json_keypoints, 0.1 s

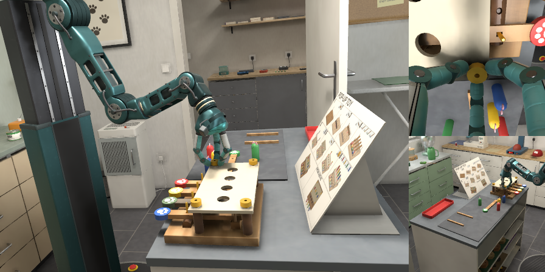R 536 71 111, 0 0 -100, -98 19 0, 24, tips 0 -21 152, 18 11 152, -16 9 152. Base. Camera 1058 -725 466, -55 79 -28, 83 54 -10
{"arm": {"points": [536.6, 70.5, 230.6, 557.7, 66.8, 110.6, 514.9, 75.2, 110.7], "thumb": [0.0, -21.1, 151.6], "index": [18.3, 10.6, 151.6], "middle": [-15.7, 9.1, 151.7]}, "base": [0.0, 0.0, 0.000]}

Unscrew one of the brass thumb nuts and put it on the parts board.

{"arm": {"points": [537.3, 70.2, 230.5, 555.0, 55.8, 110.5, 519.7, 85.7, 110.6], "thumb": [0.0, -23.7, 151.6], "index": [19.0, 11.4, 150.7], "middle": [-15.5, 9.3, 151.3]}, "base": [0.1, 0.0, 0.000]}
